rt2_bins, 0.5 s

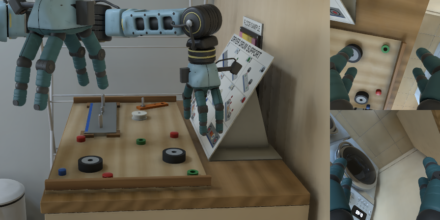R 570 -20 305, 0 0 -100, 0 100 0, 112, tips 19 -66 131, 19 66 131, -19 66 131, -19 -66 131. L 586 412 141, 3 4 -100, 71 -71 0, 95, tips 19 55 131, 19 -56 131, -19 -56 131, -19 56 131. Base. Camera 1022 -523 473, -47 83 -29, 87 50 1

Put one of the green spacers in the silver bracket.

0 128 128 128 128 128 128 0 128 128 128 128 128 128 128 128 128 128 128 128 128 128 90 128 128 128 123 128 114 128 128 141 128 128 141 128 128 115 128 128 128 128
